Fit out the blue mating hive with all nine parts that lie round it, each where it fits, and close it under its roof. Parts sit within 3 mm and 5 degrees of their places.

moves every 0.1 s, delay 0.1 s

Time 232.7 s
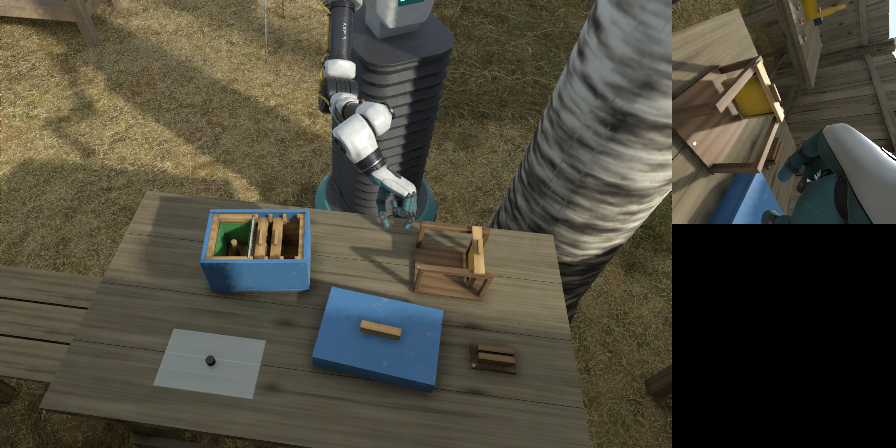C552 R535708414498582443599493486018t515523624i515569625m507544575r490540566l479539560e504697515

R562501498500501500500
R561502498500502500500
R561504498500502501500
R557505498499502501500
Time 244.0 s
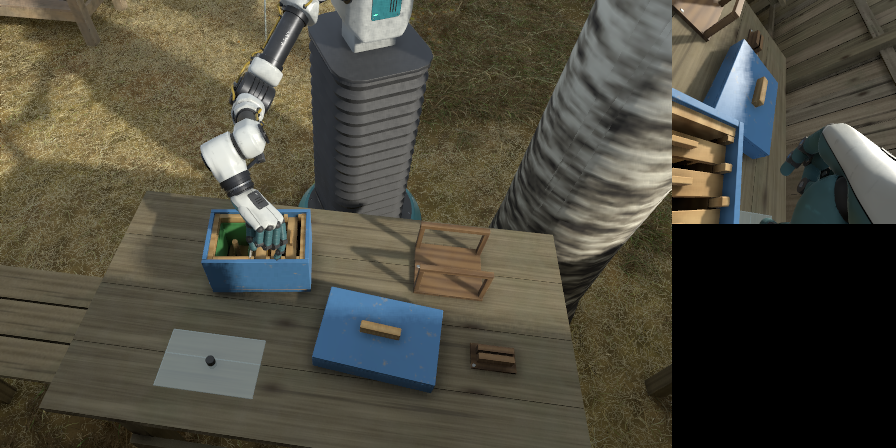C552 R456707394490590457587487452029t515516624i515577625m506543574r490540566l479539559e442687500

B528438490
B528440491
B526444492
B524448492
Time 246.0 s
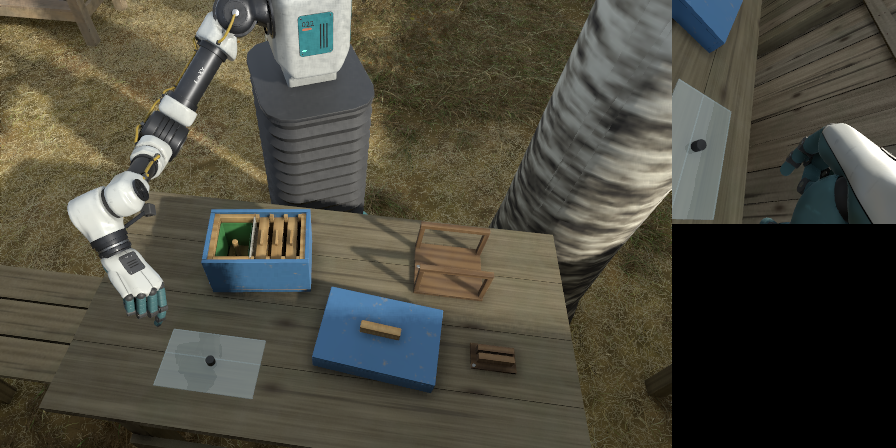C552 R404707358488590458584487447029t515516624i515577625m506543574r490540566l479539559e396687465

R503501500501502498500
R505503499503505496500
R509508498505509492500
R511513496507512488500
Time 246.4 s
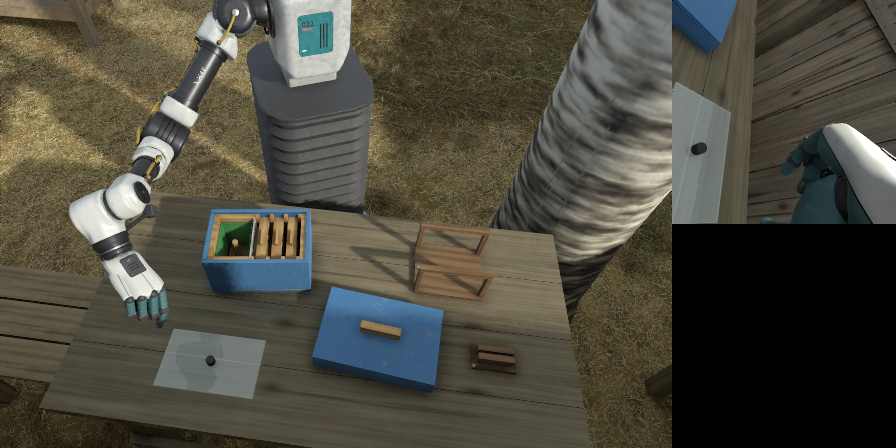C552 R404708358489591460582486445029t515516624i515577625m506543574r490540566l479539559e397688465

R513518495509516484500
R514520494511519482500
R514521495512521481500
R514521495512521480500
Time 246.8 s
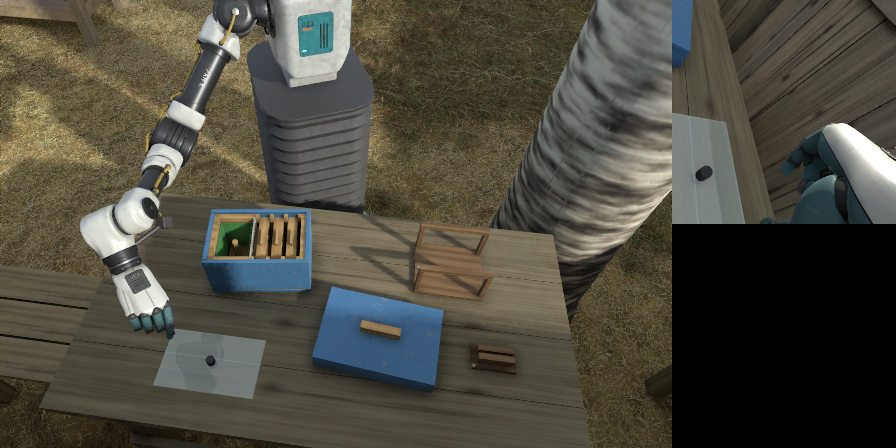C552 R409716356500596472566479428029t515516624i515577625m506543574r490540566l479539559e402690463

R513521495512521480500
R512521495512521481500
R512522496512521481500
R511522496512520480500
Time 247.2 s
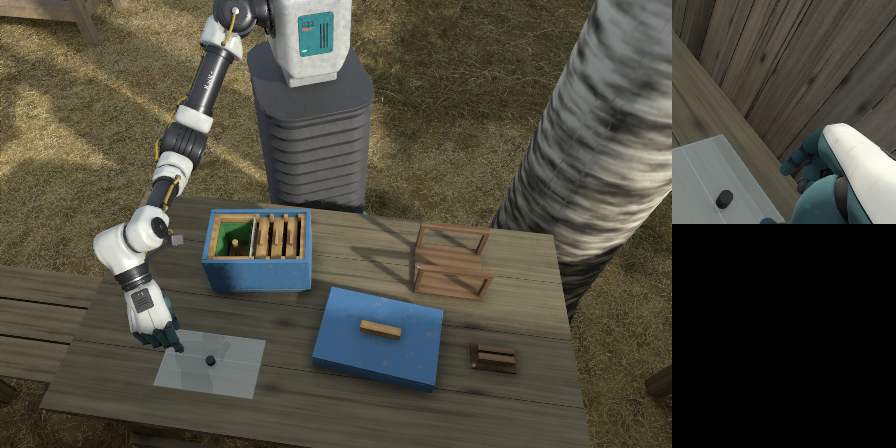C552 R415726354524596487532479407029t515516624i515577625m506543574r490540566l479539559e407692461

R511523497512520480500
R511524497512520481500
R511523498511519483500
R509520499509516486500
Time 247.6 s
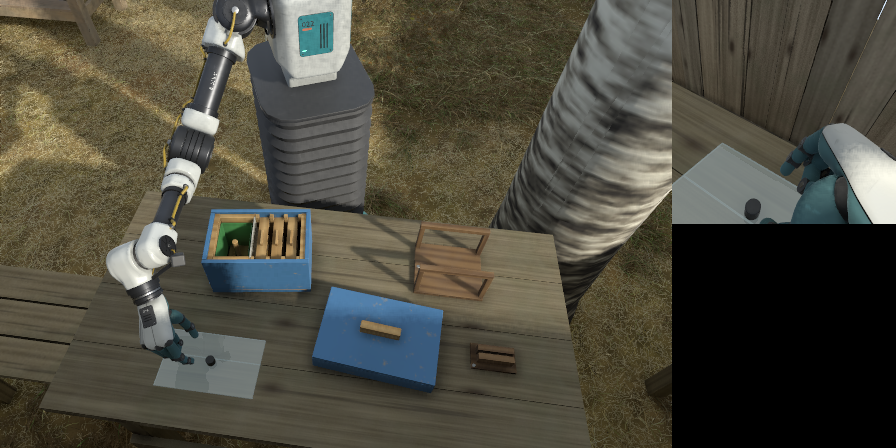C552 R420736352546588492501491400029t515516624i515577625m506543574r490540566l479539559e412693459

R506515500506512490500
R504509500504508493500
R502503501
hold
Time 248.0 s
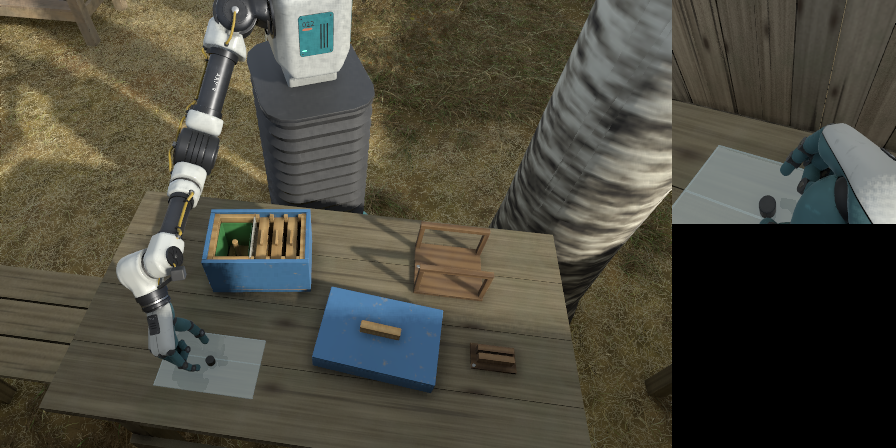C552 R423742351557582492486500401029t515516624i515577625m506543574r490540566l479539559e415693458

hold
hold
R504505501t500505500i500495500
R506512501
R508516501i500495500
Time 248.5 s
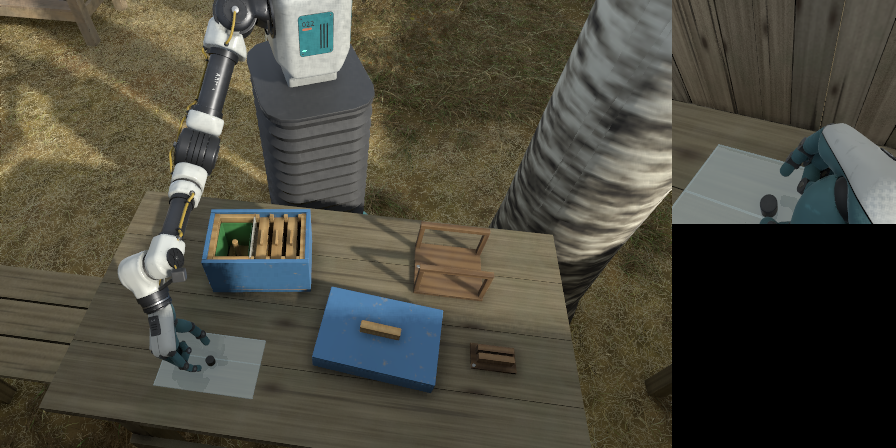C552 R423743351557582492485500401026t515518624i515575625m506543574r490540566l479539559e416693458

R506515501t500504500i500495500
R505512502i500495500
R504507502t500503500i500495500
R503502502t500504500i500495500
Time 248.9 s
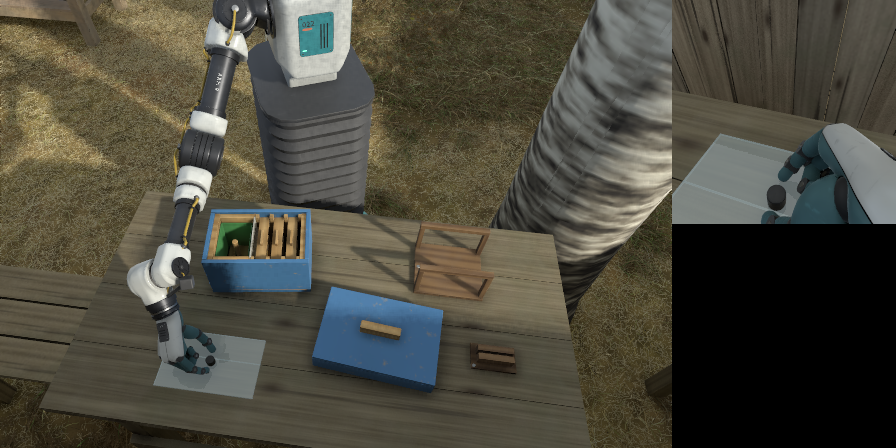C552 R425750351557582492486500401018t515523624i515569625m506543574r490540566l479539559e419692456

Rt500504500i500495500
Rt500504500i500495500
Rt500504500i500495500
Rt499504500i500494500
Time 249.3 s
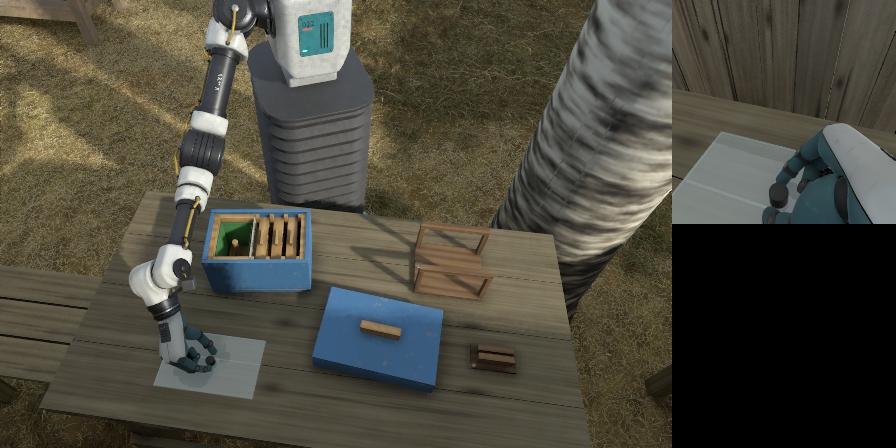C552 R426750351557582492485500401012t516527624i516563626m506543574r490540566l479539559e420692455

Rt499504500i499499500
Rt500504500i500501499
R500497502t500504499i501494498
R500494502t500507498i502489497m500500498r500500498l500500498
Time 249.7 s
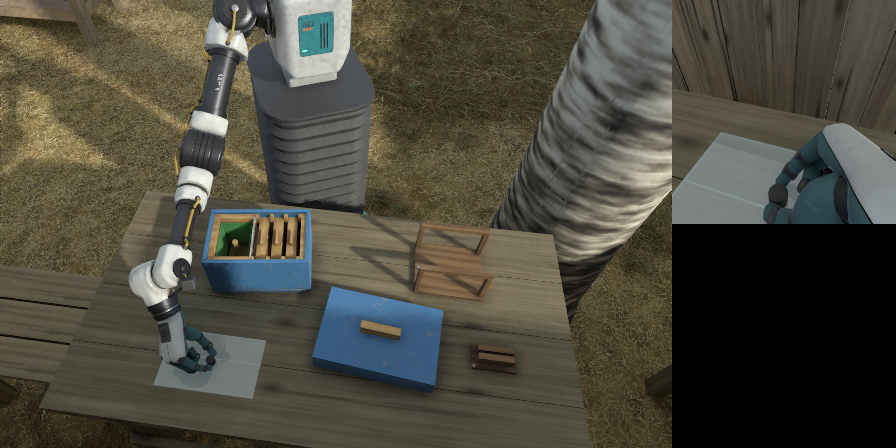C552 R426750351557582492486500401008t516530625i515562626m506544574r490540566l479539559e420692455

R501486502t500510497i502485496m500500497r500500497
R502476503t500507498i501491498m500500497l501500497
R503465507500499500500t501505499i501495499m500500497r500500497
R504456512m500500497r500500497l501501498
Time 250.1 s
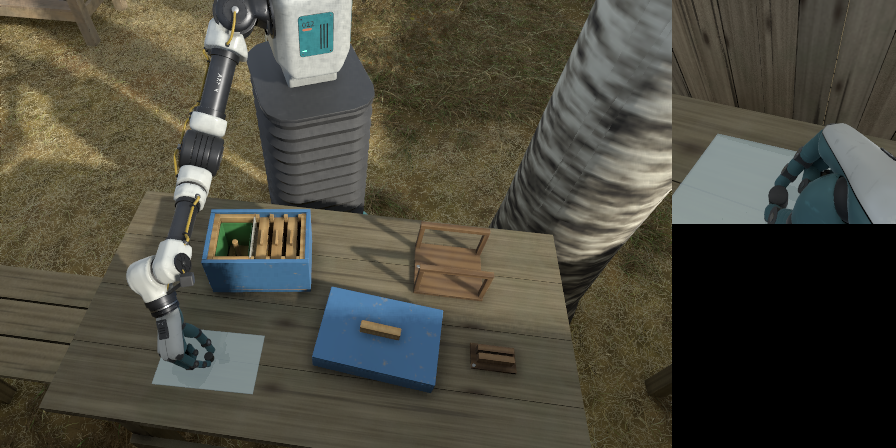C552 R426745351557582492485500401007t515529624i516559626m506544571r490540563l479539557e418694457

R506451518500498500500t502507498i501493498m500500497r500500497l500500498
R509449524t502508498i501492498m500500497r500500497l500500498
R512452531500498500500t502509497i501491497m500500497l500500498
R515457537500497499500t501510497i501490496m500500497r500501497l500501498
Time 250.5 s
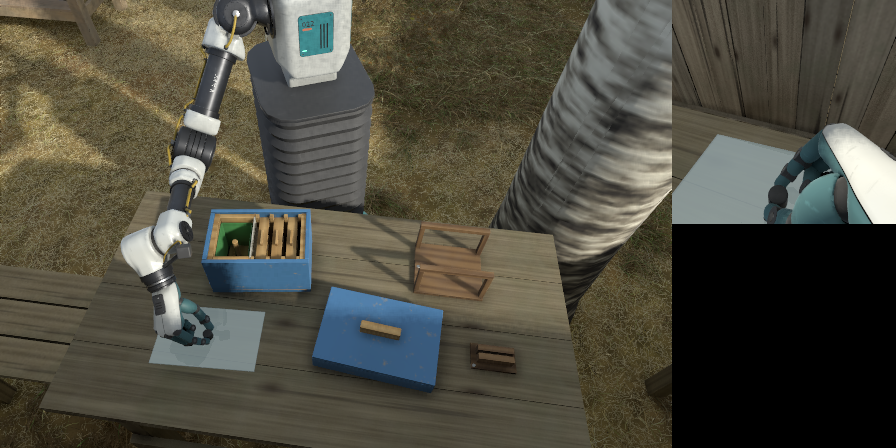C552 R428730357556582493487500401007t515530624i516560626m506544568r490540560l479540555e411699465

R517462542500497499500t501511497i501489496m500500497l500501498
R518467546500496499500m500500497
R519472550m500501498r499501499l500501499
R520477551500496500500r499501499l500501499
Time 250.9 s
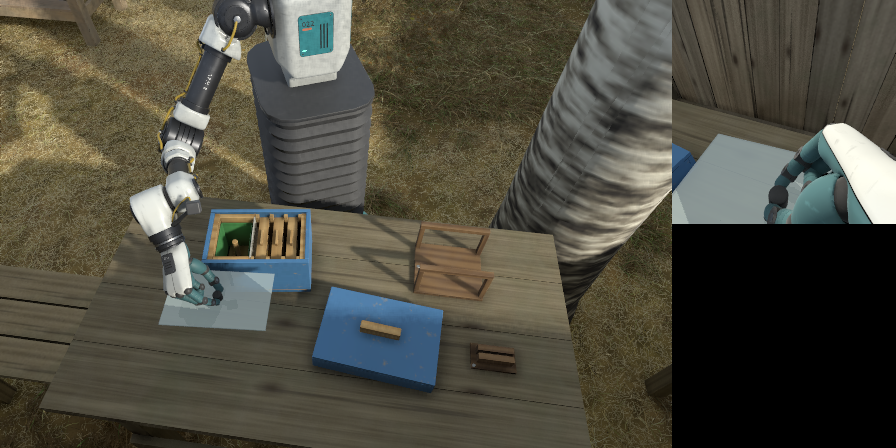C552 R435714375557582494491500400007t515530624i516559625m506544564r490541557l479541552e400701476

R521482552500496500500
R521486553500496499500
R521491553501496499500r500501499
R521497552501496499500
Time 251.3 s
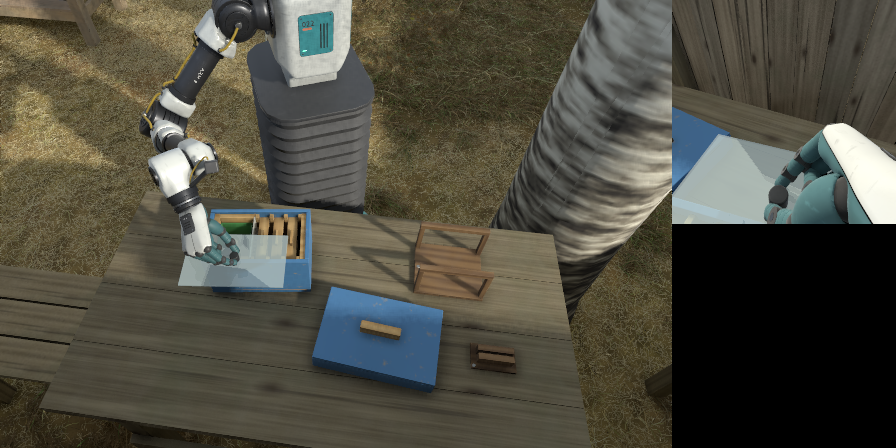C552 R443708395557582496494499400008t515530624i516559625m506545563r490542557l478542551e387699489

R519503546
R516509540500497500500
R512510529500497500500
R509510518
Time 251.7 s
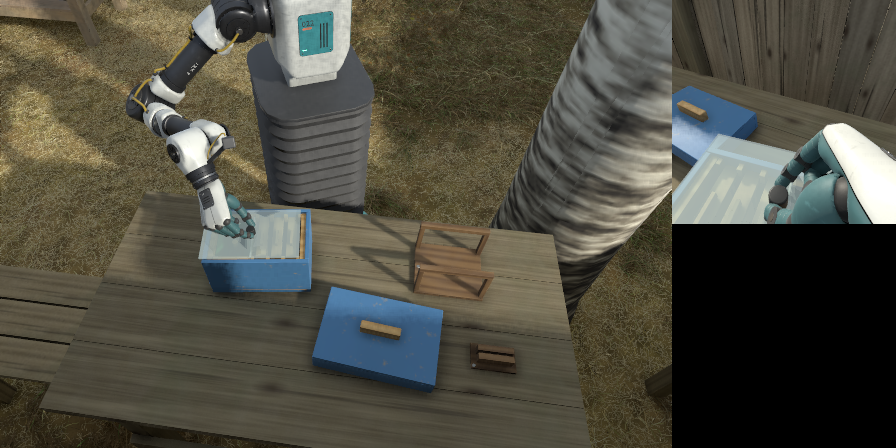C552 R449710412557582499498500400008t515530624i516559625m506545563r490543556l478542551e378694501

R506507508
hold
R502500500
R501499500
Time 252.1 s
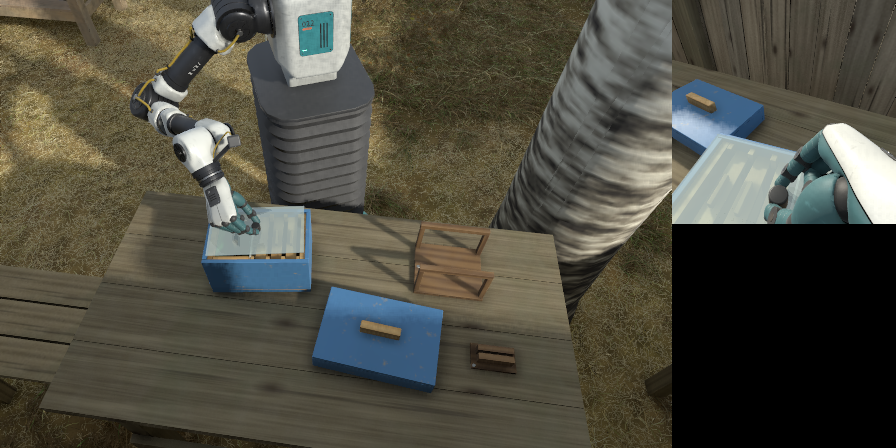C552 R451713415557582500499500400008t515530624i516559625m506545563r490543556l478542551e379696505

hold
hold
Rt503512497
hold
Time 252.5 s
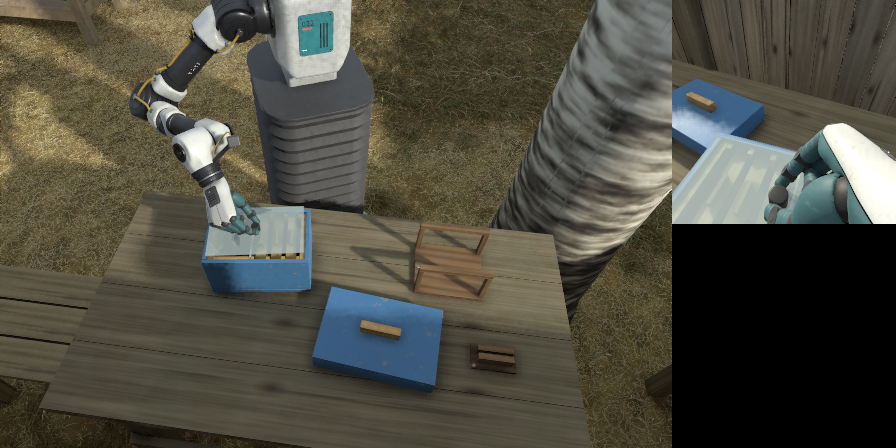C552 R450713416557582500500500400008t515530624i516559625m506545563r490543556l478542551e379696505

R502499499
R503500499
hold
hold
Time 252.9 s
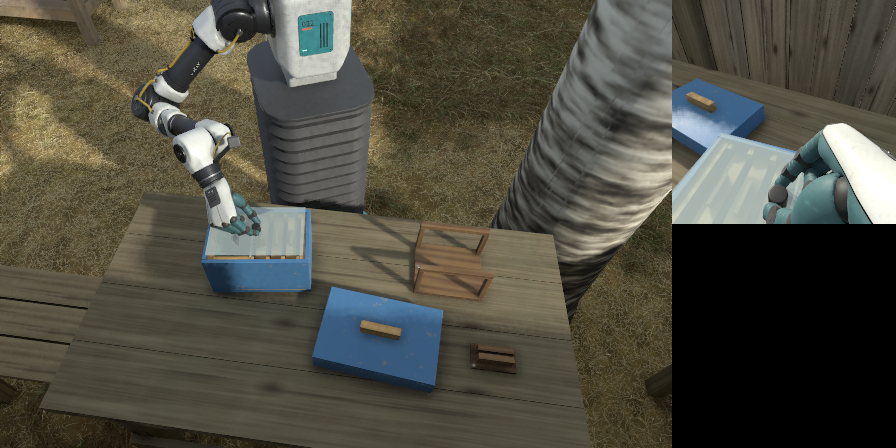C552 R451713415557582500500500400007t517530624i516559625m506545563r490543556l478542551e380697505

hold
R502500499498499501500
R503502499496498502500t501511497
R503504499
